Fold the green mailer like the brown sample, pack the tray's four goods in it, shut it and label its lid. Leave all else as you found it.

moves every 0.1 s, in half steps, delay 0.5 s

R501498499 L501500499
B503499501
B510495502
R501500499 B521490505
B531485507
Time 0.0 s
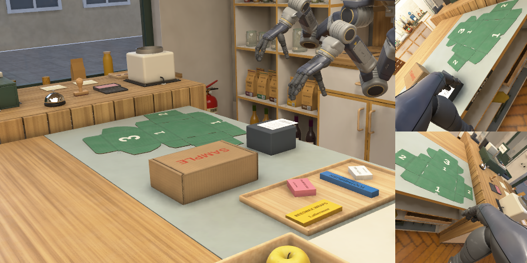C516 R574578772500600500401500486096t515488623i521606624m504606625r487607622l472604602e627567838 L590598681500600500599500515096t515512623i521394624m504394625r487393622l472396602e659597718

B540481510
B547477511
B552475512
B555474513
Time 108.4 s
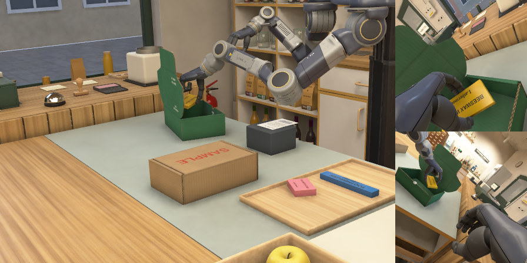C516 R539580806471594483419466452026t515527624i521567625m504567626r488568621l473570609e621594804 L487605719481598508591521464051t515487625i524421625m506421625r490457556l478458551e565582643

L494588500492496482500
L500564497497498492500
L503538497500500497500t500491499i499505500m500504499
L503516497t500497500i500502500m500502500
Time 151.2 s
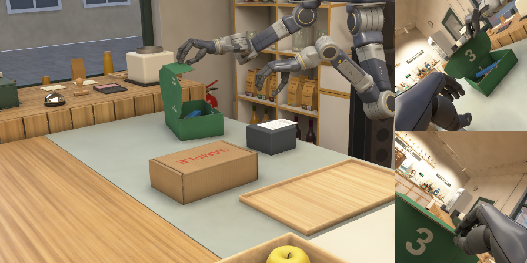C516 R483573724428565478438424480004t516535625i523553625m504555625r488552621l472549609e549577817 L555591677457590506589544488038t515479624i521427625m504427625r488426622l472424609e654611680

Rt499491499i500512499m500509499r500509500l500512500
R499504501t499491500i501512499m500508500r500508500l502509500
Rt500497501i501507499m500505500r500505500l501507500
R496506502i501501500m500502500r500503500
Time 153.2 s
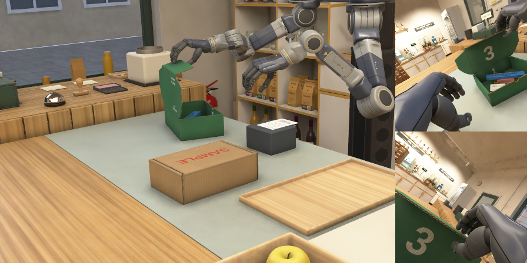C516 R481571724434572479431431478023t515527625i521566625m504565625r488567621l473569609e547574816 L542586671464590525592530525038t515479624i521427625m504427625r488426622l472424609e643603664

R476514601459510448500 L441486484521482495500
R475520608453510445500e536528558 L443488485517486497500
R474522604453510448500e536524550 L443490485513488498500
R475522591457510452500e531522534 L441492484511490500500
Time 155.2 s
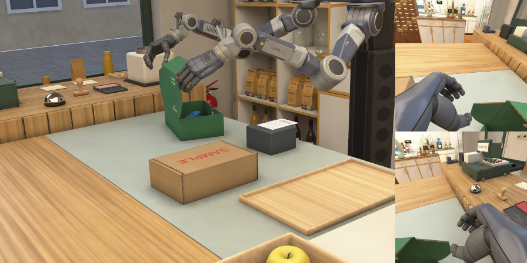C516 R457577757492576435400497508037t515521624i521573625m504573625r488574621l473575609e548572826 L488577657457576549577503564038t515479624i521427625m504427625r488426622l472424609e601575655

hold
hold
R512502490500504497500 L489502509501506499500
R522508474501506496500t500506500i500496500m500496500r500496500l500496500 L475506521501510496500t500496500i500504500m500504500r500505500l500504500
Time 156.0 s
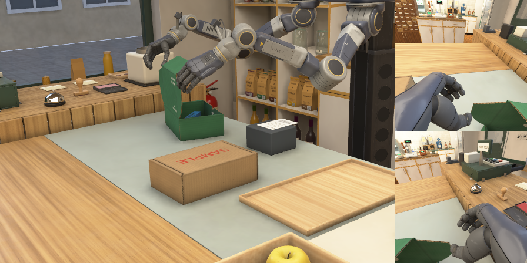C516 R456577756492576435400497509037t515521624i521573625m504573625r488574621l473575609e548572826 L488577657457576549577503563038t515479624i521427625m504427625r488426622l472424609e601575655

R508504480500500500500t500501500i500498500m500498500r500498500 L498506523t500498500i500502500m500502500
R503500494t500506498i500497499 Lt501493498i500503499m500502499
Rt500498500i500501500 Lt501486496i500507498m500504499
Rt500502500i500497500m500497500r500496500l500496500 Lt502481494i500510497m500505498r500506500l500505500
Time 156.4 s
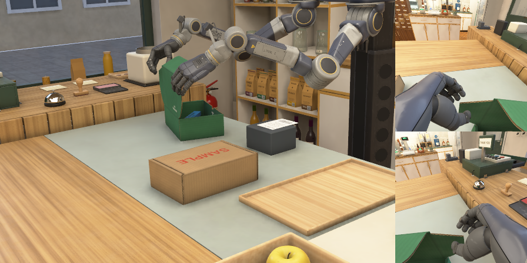C516 R460581747492576436401499511027t515527625i521568625m504569625r488569621l473570609e548574822 L483581665461576551580501560028t515475624i521431625m504432625r488431622l472429609e597574658

Rm500496500l500495500 Lt502476490i499513496m500507498
Ri500496500m500496500r500496500l500495500 Lt502478490i499513496m500507498r500506500l500506500
Rt500503500i500496500m500496500r500501500l500495500 Lt502480490i499511496m500507498r500507497
Rt500503500i500496500m500496500r500501500l500495500 Lt503480490i500512496m500507498r500508497l500503500
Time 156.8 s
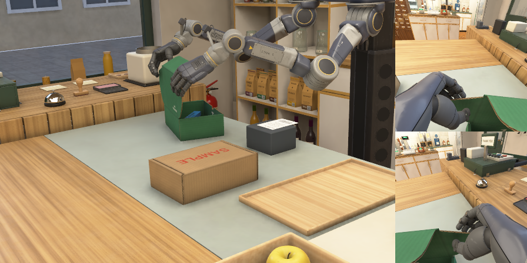C516 R461582743492576436401499511019t515531624i521565625m504566625r488566621l473568609e548575820 L482583669461576551580501560019t516469623i521435625m504434625r488433622l472431609e597575659

Rt500503500i500496500m500496500l500495500 Lt503480489i500513495m500508498l500503500
Rt500503500i500495500m500495500l500495500 Lt503479489i500514495r501505498l500503500
Rt500503500i500495500m499500500l500495500 Lt503478488i499514494m501508497l501503500
Rt500503500i500495500m500501500l500495500 Lt503477488i499515494m501508497
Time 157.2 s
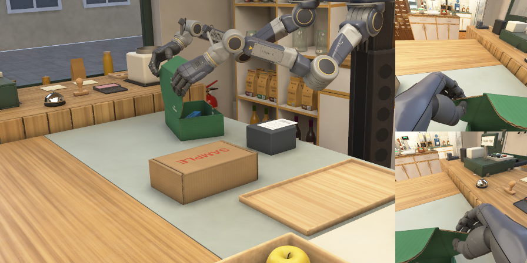C516 R461582743492576436401499511015t515532624i521562625m504563625r487563622l473563609e548575820 L482583670461576551580501560000t516455619i520444623m504439623r488436623l472437609e597575659

Rt500503500i500495500 L501500501t503476488r500504499l500502500
Rt499503501i500499500 Lm500508497
Rt499503501
Rt500504500i500501499
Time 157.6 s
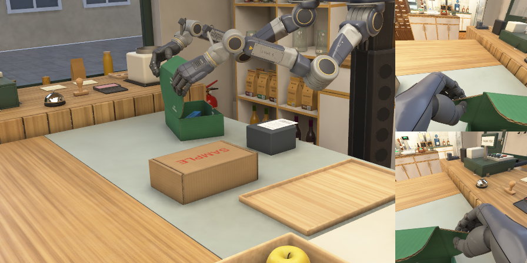C516 R461582743492576436401499511007t515535624i521557625m504559626r487564622l473557609e548575820 L482583669461576551580501560000t516456620i521444623m504441624r487438622l472440609e597575659

Rt501507497i499494498m500498499r500499500l500499500 Lt503476487i499516493m500509496r501505498l500501500
Rt502520491i499486495m500494497r500497499
Rt504531483i498479491m500490496r500496499
Rt505533481i498477489r500495499
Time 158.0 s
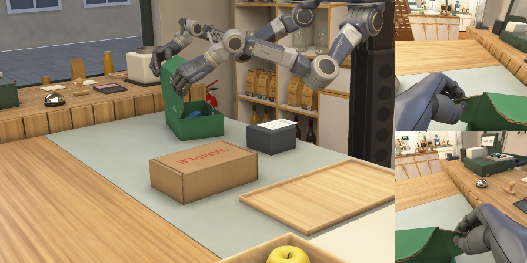C516 R461582743492576436401499511004t515539625i521554626m504560626r487564622l473553609e548575820 L482582669460576551580501560000t516455621i521444624m504441624r487437622l472443609e597575659

Rm500491496
hold
Rt505531482r501495498
Rm501491496
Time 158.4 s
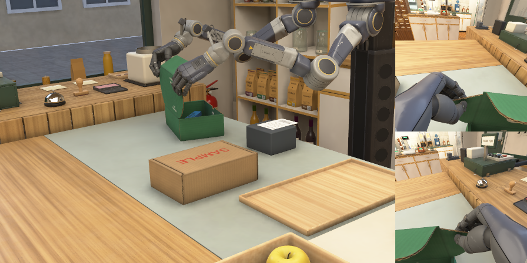C516 R461582743492576436401499511000t515542624i521554626m504559625r487563621l473552609e548575820 L482582669460576551580501560000t516455621i522444624m503441624r488438622l472444609e597575659

hold
Li498517492m501510496r500504499
R503496503
R504496504
hold
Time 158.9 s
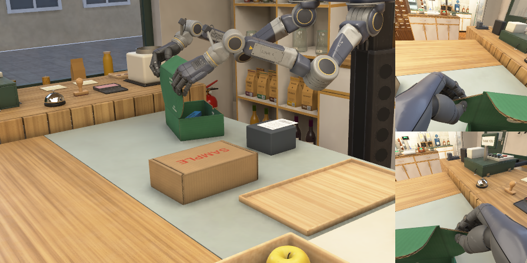C516 R461582743492576436401499510000t515543623i522554626m503558625r487562621l473552609e548575820 L482582669460576551580501560000t517455621i522444624m503441624r488438622l472444609e597575659

hold
hold
R509498503500516500500 L510502504500486497500
R519498504500530500500 L519502509500470497500
R528498502500534500500e507512498 L526502510500464500500
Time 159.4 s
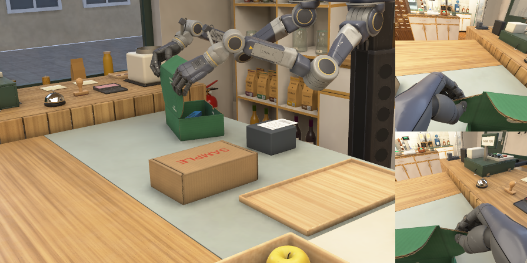C516 R461582743492576436401499510000t515543623i522553626m504558625r488562621l473552609e548575820 L482582670460576551580501560000t516455621i519444624m504441624r487438622l472444609e596575659

R531498499499534501500 L527504515500464503500
R532500495497536503500 L526504519500464503500
R534502490497536503500 L525504523500464503500
R535502483497534503500t506531483r500496499 L524506530502466504500
R536502473497530503500t505524489i498483493m500493497r500497499 L521506539502468504500t503479488i501516493m501509496r500503499e491514524
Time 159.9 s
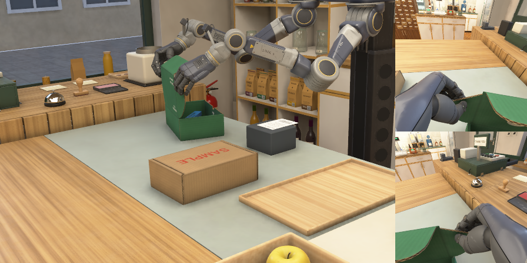C516 R463582744485576437402499521000t515543623i522553626m504558625r488562621l473552609e549577820 L483582670456576547574501568000t516455621i519444624m504441624r487438622l472444609e598577660

R534502461497518503500t501508497i499494498m500498499r500499500 L513504548502480504500t502485493i501513495m501507497r500501500
R531506452499506504500t500499500i500499499m500501500r500502500l500501500e496500472 L506506552502492504500t501489495i501511496m501504498r500502499
R536514465499500507500t499497500i501499499m500503501r500505501l500502500 L514512543497498506500t499492497i500510497m500501500
R543518483502498510500r500502500 L527520533493500507500t497494497i500510497m500498501r500501500
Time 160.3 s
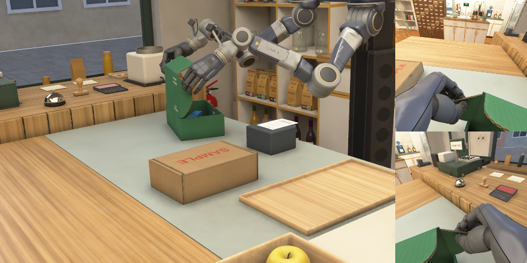C516 R468582744467575443412497547000t514543623i522553626m504558625r488563621l473552609e551581818 L488583673443575533553503585000t516455621i519444624m504441625r487438622l472444609e600583663

R547528497505498513500m500500501r500498500l500502500 L539530526489502509500t496495498i501509497m500499501
R547536503506498514500m500497500r500495500 L543538524488502510500t495496498i501508497
R545542504506498514500t497504499i500493498r500494500 L542542520490502510500
R541546503506498514500e539536520 L537546519490500510500i500508498r500501500e553540511
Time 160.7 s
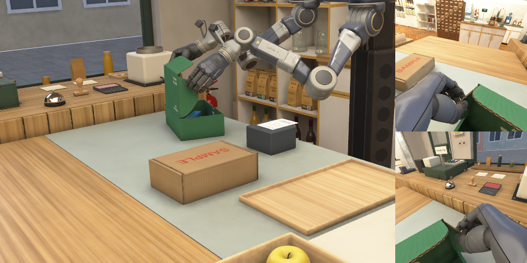C516 R474582739455573448421495561000t516543623i521559627m504556624r488561621l473552609e551582811 L491583680435573523538505592000t519456621i520441625m505445623r487441621l472444609e598586668

R537550502506500514500t497505498i499492497e539532517 L533550517488500510500t495493497i499509498
R533552500505500513500t498506498i499491497e542534514 L529552516488500510500t496491496i499510497
R528556502505500513500t498507497i499490497e541532511 L526554513490498510500t496490496r500501500
R524554501505500513500t498504498i499493497m500503500r500503500l500503500 L522554509492498509500t497487494i500511496m500501499r500502499
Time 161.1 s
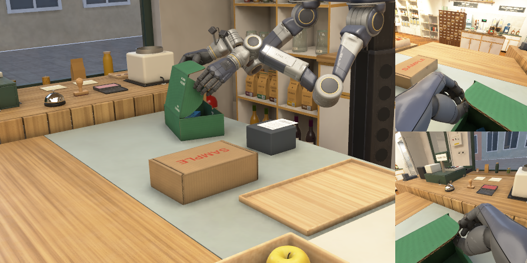C516 R483587739447569450423485562007t516537624i522560627m504558625r488561621l473555609e557590814 L498587684429569516536515592001t519458622i521441625m505444624r488442621l472444609e606594670

R515538495504500507500t498491499i499504497m500512500r500510500l500514500 L513538507493500504500t497482491i500515494m500503498r500503499
R505520494t498485499i499508496m500513500 Lt494482492i500516494
Rt498483500i499510497m500511501r500511501l500510500 Lt493483492i499518493m500503499
Rt500485500i499508499m500506500l500508500 Lt492482491
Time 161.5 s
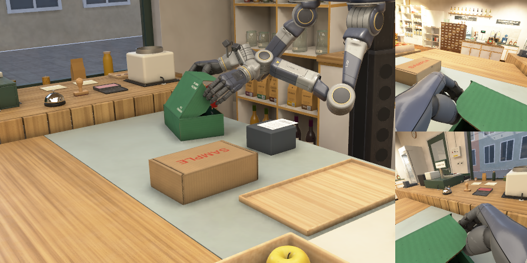C516 R490596742438563454427474563006t514537624i522560627m504556625r488557621l473555609e566598818 L506596686423564509532526591002t518459622i521441625m505444624r488442621l472444609e618603673

Rt501489500i500504502 Lt491484492i498517493
R504504498t502493500m500501500 Lt491485493i499517494m500500501
R524502509t502497501 Lt490487494i499516494m500499501
R543496527501498499500t502494501i500507501m500507501r500507500l499507500
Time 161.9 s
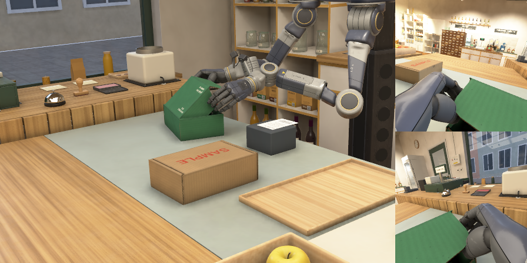C516 R493602742433559455429468563017t513532623i521563624m504565625r488565621l473566609e572602819 L509602687420559506530532590000t522456621i521440625m505447622r488445620l472444609e625607677

R534486557505492494500t501490501i500515500m500515500r500516500l499516500e545512545 Lt490488494i500514495m500499500
R513478583511486488500t501483501i500523500m500522500r500518501l500520498e539498567 Lt489490495
R497468593516478482500m500518500r500516500l500515497e520478581 Li500513495m500499500
R494458588522472479500t500492500r500511499l500507497e492454588 Lt488490496i499512496
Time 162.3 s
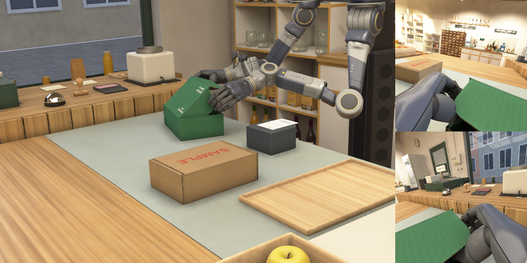C516 R494603742434560455429468562039t513517623i521571625m504571625r488571622l473573609e572602819 L508602687420559506530532590000t522456621i520440625m505448622r488445620l472444609e625607677

R500454552530466479500r500506499 Lt488490495i499513495
R502452513539464482500 Lt488489494
R497448486546460486500
R492444473552456488500e400384510
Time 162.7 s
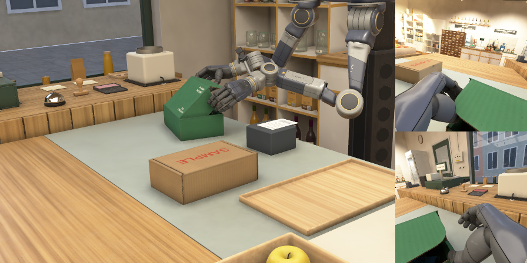C516 R500600753439565454424469557063t515507624i521585625m504585626r488585622l472589609e582604829 L509602687420559506530532590000t521457622i521440625m505447623r488445620l472444609e625607677

R492446462555456491500 Lt489487494i499514495
R490452452551458493500 Lt489486493m500501500
R493462446538466494500 Li500515495
R500474445527476498500 Lt488486493
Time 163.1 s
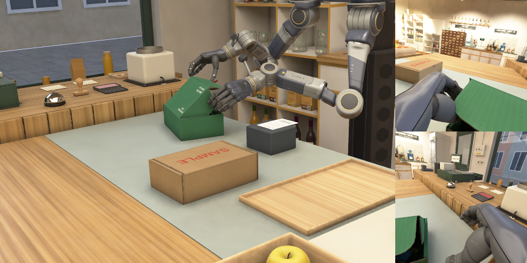C516 R500591766461582459409472530081t515499624i521595625m504595626r488595622l473593608e574591844 L509602687420559506530532590000t521457622i521440625m505446623r488445620l472444609e625607677

R505488442514488500500e464464450
R506498438e471478446 Lt488487494i499513495
R507504422500500500500e472486430
R508506404e472486410 Lt488489494i499512495m500499500
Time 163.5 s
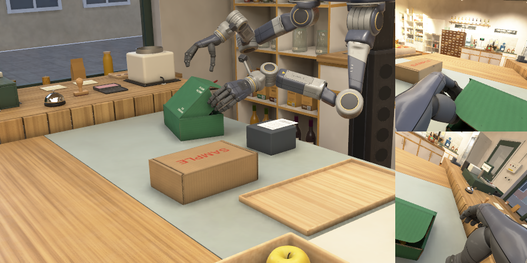C516 R499580759477596484404475488081t515499624i521595625m504595626r488595622l473592608e553567842 L508602687420559506530532590000t520457622i521441625m505446623r488445620l472444609e625607677

R508512387e475488398 Lt488490495i499512496
R506514385e484490394
R505510428 Lt488488494i499513495
Lt488487494i499514495
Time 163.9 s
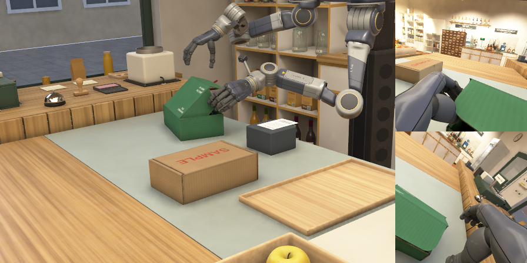C516 R499577746479598494406479474081t515499624i521595625m504595626r488595622l473592608e545558830 L509603687420559506530532590000t521457622i522440625m505447623r488445620l472444609e625607677

R500500503 L500508503
hold
L501500501500500500500
hold
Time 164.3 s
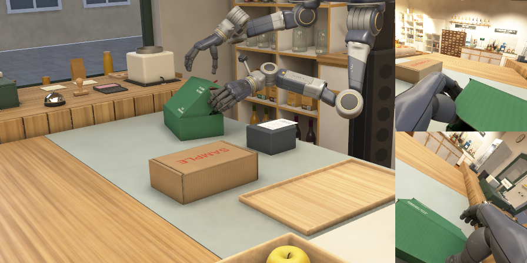C516 R501580723480598495406479474081t515499624i521595625m504595626r488595622l473592608e540555809 L509603687420559506530532590000t520458622i521440625m505446623r488445620l472444609e625607677

hold
hold
L501498501500500500500
hold
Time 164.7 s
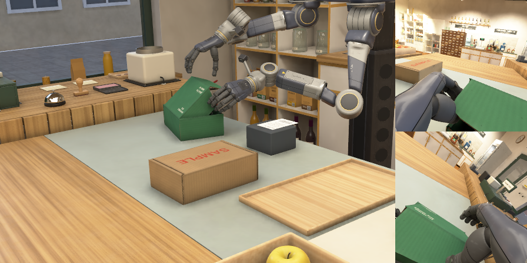C516 R501580720479598495406479474081t515499624i521595625m504595626r488595622l473592608e539555806 L509602687420559506530532590000t520457622i521440625m505446623r488445620l472444609e625607677

hold
hold
Rt500501500i500498500l499502499 Lt492488494i500513495
R501504501501500493500t500503500r500498500 Lt495494497i500506498
R500512503504500487500t500508501i500495501m500498500 Lt500501500i500499500
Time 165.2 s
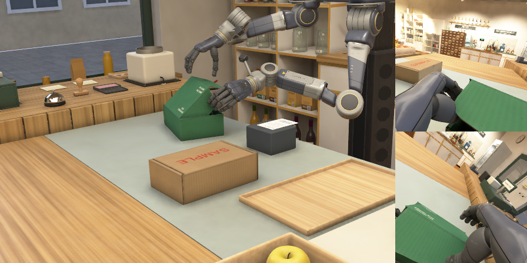C516 R501580720479598494406479474081t515499624i521595625m504595626r488595622l473592608e539555806 L509602687419558507530532590000t519458622i521441625m505446623r488445620l472444609e626608678

R500514503505498486500t500502500i500498500m500500499 Lt500502500i500498500m500498500r500498500l500498500
R500514503504498484500t500499500i499500500m500498500 Lt499503500i500497500m500497500r500496500l500496500
R500514503504498484500i500502500m500499500 Lt499503500i500496500m500495500r500495500l500495500
R500514503504498484500 Lt497511501i500491500m500490501r500490501l500488500
R500514503505498486500 Lt496517501i500491500m500487502r500489501l499487500
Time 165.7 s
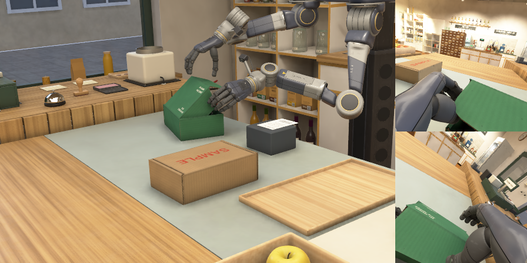C516 R501581720483598495405482474078t515501624i521593625m504595626r488594622l473591609e539555806 L509602687419558507530532590000t520458622i520441625m505446623r488445620l472444609e626608678

R503514503504500487500 Lt496514501i500494500m500489502r500489501l500489500
R504508501503500491500 Lt497508501l501494500
L507500501m500497501
L528502505500496494500
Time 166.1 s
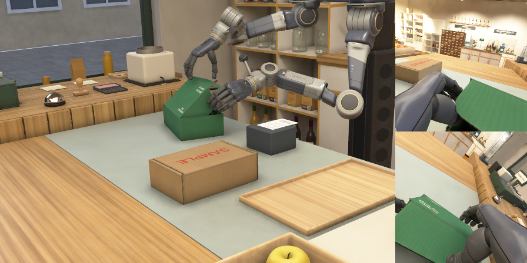C516 R501585720495600499404495472076t515502625i521593626m504593626r488593622l473591609e539555805 L509602687419558507530532590007t520462623i520437625m505443623r488441620l472440609e626608678

Ri500499500 L551504507498494493500
L558494491497500492500
L553482467498510487500e548510504
Rm500499500 L547468432496520477500e536498476
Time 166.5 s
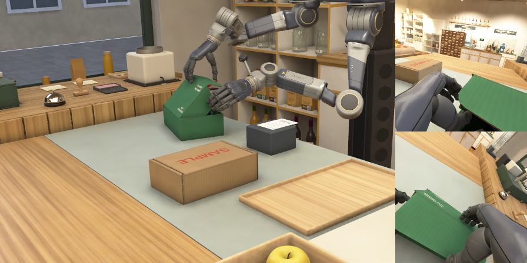C516 R501587721503600501404503472077t515501625i521593626m504593626r488593622l473591609e540555803 L509602688419558507530532590032t516477624i521429625m505430625r487429621l472427609e626608678

R501502501t500496500i500502500m500502500r500503500l499507497 L541460404493530472500t500497500i500502500m499503500r500502500l500502500e521486454
R501512501497500506500t500495500i499504500m500504500r500505500 L526460420482542475500t500494500i500510500m499505500r500510500l500510500e511472433
R501524501496500513500m500504500r500504500 L508468453471550481500l500510500e506458415
R499530501495500514500i500503500m500503500 L498476470468554484500t500495500i501505500m500505500r500505500l500505500
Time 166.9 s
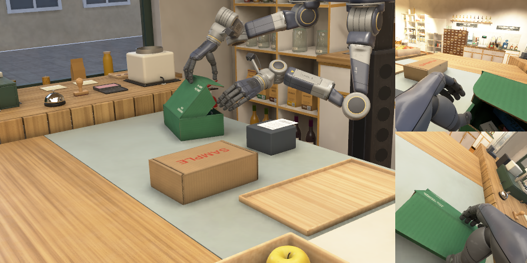C516 R501587721503600501404503472077t515501625i521594626m504594626r488593622l473591609e540555803 L519602686423563505532531590033t515477624i521429625m505430625r487429621l473426609e633611682

R496530502496500513500t500502500i500499500m500500499r500498500l500499501e505516513 L493478475467554486500t500496500i500503500m500505500r500503500l500503500
R493528499497500509500t500508501i500495501m500497500r500495500 L493478475467554486500t500496500i500501500m500505500r500501500
R487526496 L493480475467554486500t500499500m500501500
R477528495500500497500t500508501r500496500 L493480475468554487500t500492498i500505499m500502499
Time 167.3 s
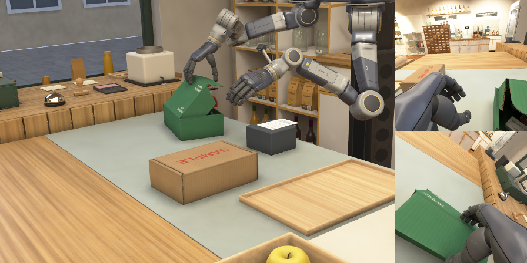C516 R501589721499600500404499472085t515497625i521597625m504597625r488597622l473594607e540556804 L526595670439577516559531575025t515474624i521434626m504433625r487434622l472432610e639608673

R469526493501500496500i500496500m500498500 L493478475470554485500t500498500i500501500m500501500
R467524491503500494500m500498500l500499500 L495478476468554484500t500493498i500503499m500503499
R470522494503500494500r500499500 L495478479468554487500t499502501i500498501m500500501
R483518498499500499500t500506500m500498500r500498500l500499501 L497484489480538492500i500498500
